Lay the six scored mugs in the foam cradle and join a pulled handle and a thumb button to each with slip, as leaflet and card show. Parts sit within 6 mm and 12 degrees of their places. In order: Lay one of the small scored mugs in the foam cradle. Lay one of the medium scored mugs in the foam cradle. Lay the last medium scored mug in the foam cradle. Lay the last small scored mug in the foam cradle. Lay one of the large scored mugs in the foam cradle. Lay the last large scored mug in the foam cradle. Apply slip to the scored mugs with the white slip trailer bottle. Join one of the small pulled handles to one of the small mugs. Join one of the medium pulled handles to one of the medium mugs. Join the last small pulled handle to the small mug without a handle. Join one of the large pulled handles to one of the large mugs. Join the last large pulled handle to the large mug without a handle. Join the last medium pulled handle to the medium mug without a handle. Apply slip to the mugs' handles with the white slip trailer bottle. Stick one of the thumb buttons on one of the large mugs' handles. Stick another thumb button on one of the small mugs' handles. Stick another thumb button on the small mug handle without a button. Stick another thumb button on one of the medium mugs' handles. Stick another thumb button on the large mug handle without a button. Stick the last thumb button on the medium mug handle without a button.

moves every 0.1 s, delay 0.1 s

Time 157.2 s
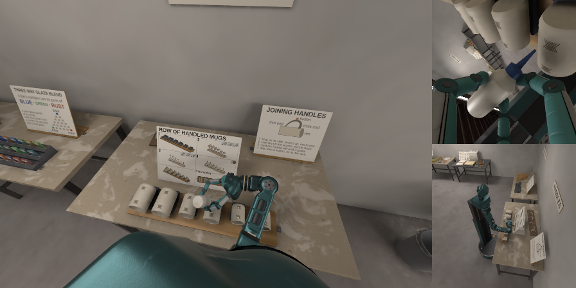C548 R490650310417541462553535423045t500464652i524514652m475514651e517647262 E542548

R499500473t501519494i489485494m503487497
R499501470t501519494i489485494m503487497
R499502474t501519494i489485494m503487497
R499503483t501519494i489485494m503487497
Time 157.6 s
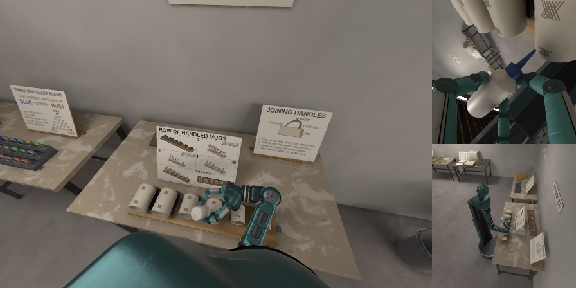C548 R490650299417541462553535422045t500464652i524514652m475514651e514649254 E542548

R500504492t501519494i489485494m503487497
R501505499t501519494i489485494m503487497
R502505501t501519494i489485494m503487497
R502504501t501519494i489485494m503487497
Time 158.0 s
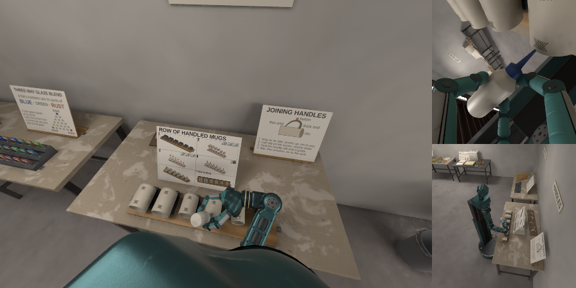C548 R490652296417541462553535422045t500464652i524514652m475514651e512649250 E542548

R501502501i489485493m503487497
Ri489485493m503487497
R499498500t501519494i489485494m503487497
R499496498t501519494i489485494m503487497
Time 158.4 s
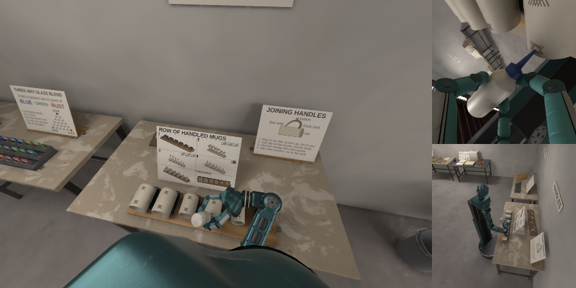C548 R490653296417541462553535423045t500464652i524514651m475514651e512649251 E542548

R500494504t501519494i489485494m503487497
R502494515t501519494i489485494m503487497
R504496523t501519494i489485494m503487497
R505498526t501519494i489485494m503487497
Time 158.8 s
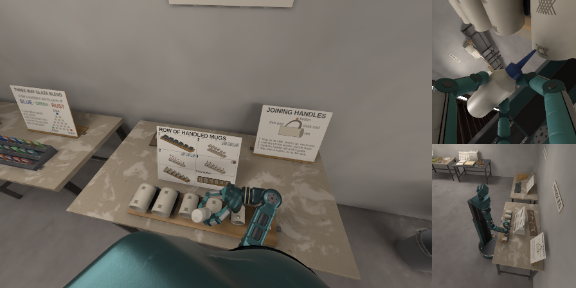C548 R490651301417541462553535423045t500464652i524514652m475514651e514649253 E542548

R504500523t501519494i489485494m503487497
R503502515t501519494i489485494m503487497
R502503507i489485493m503487497
R502504503t501519494i489485493m503487497
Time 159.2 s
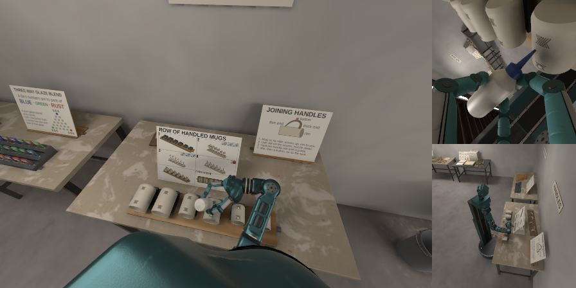C548 R492651309417541462553535423045t500464652i524514652m475514651e517647261 E542548

R502504502t501519494i489485494m503487497
R502503502t501519494i489485494m503487497
R501502501t501519494i489485494m503487497
R500501500t501519494i489485494m503487497
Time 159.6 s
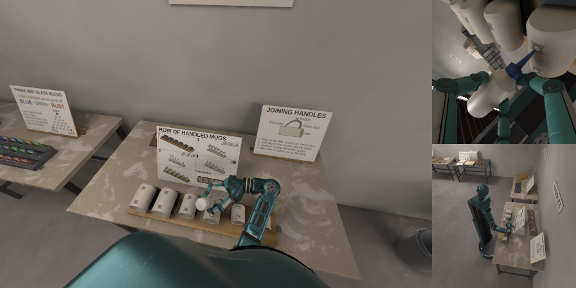C548 R493653310417541462553535423045t500464652i524514652m475514651e518647262 E542548

R499499499t501519494i489485494m503487497
R498495498t501519494i489485494m503487497
R494493499500498500500t501519494i489485494m503487497
R488493502500496500500t501519494i489485494m503487497
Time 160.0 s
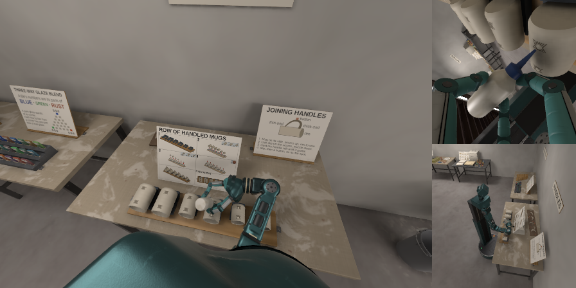C548 R492652309417541462553535423045t500464652i524514652m475514651e518647261 E542548

R480495505500493500500t501519494i489485493m503487497
R471499506500490500500t501519494i489485493m503487497
R466501507500488501500t501519494i489485494m503487497
R466499507500489501500t501519494i489485494m503487497
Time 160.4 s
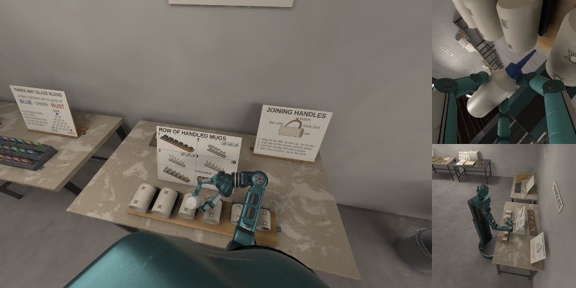C548 R482650311423541451563535430045t500464652i524514651m475514651e516646265 E542548

R470497505500491500500t501519494i489485494m503487497
R475496504500492500500t501519494i489485494m503487497
R480496504500494500500t501519494i489485494m503487497
R485499503501495500500t501519494i489485494m503487497
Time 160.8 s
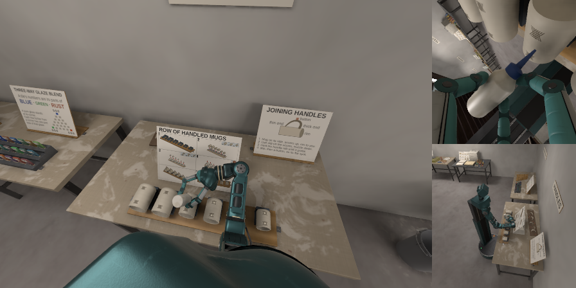C548 R469649313431541440572534440045t500464652i524514652m475514651e512644272 E542548

R490501501t501519494i489485494m503487497
R496500500500499500500t501519494i489485494m503487497
Rt501519494i489485494m503487497
Rt501519494i489485493m503487497
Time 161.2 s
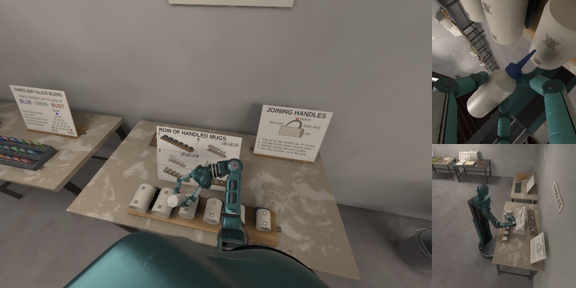C548 R466649314433541438575535443045t500464652i524514652m475514651e511643275 E542548

Rt501519494i489485493m503487497
Rt501519494i489485494m503487497
R500500498t501519494i489485494m503487497
R499500489t501519494i489485494m503487497
R498499480t501519494i489485494m503487497
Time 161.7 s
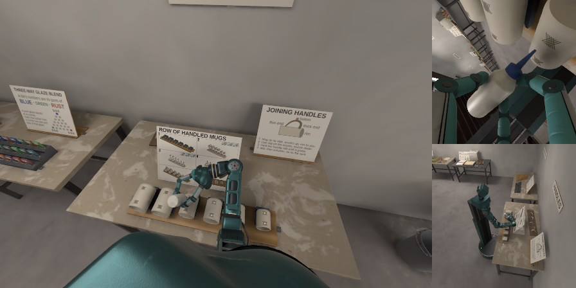C548 R466650313433541438574535443045t500464652i524514652m475514651e511643274 E542548

R498500475t501519494i489485494m503487497
R499502474t501519494i489485494m503487497
R499503481t501519494i489485494m503487497
R499504489t501519494i489485494m503487497
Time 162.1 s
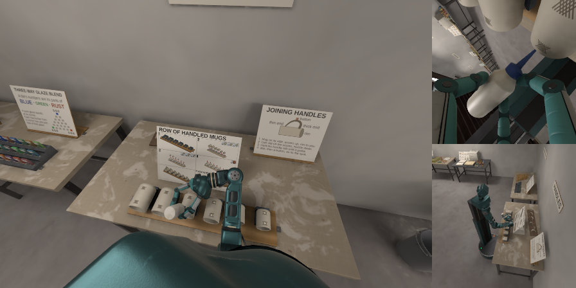C548 R465650302433541438574535443045t500464652i524514652m475514651e510647265 E542548

R500505497t501519494i489485494m503487497
R501505501t501519494i489485493m503487497
R501504502t501519494i489485493m503487497
R501503502t501519494i489485494m503487497
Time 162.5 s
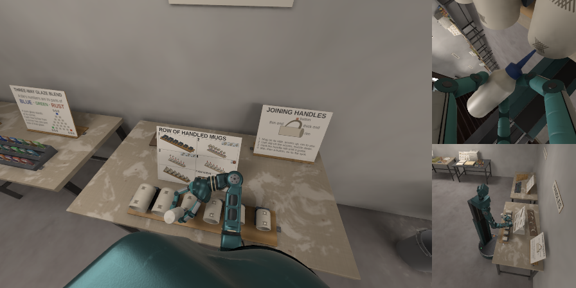C548 R465652301433541438574535443045t500464652i524514652m475514651e509647262 E542548

Rt501519494i489485494m503487497
Rt501519494i489485494m503487497
R500497498t501519494i489485494m503487497
R499494499t501519494i489485494m503487497
